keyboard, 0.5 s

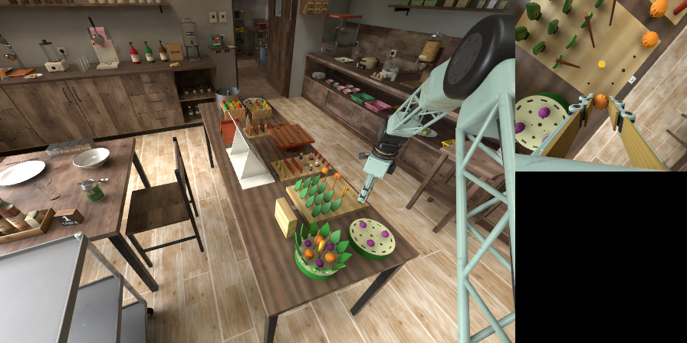R 509 729 695, 0 100 0, 65 0 76, 36. Base. Camera 789, 0 64 77, 100 0 0

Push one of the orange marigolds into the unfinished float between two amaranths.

> a3 r35 s102 q6 x2
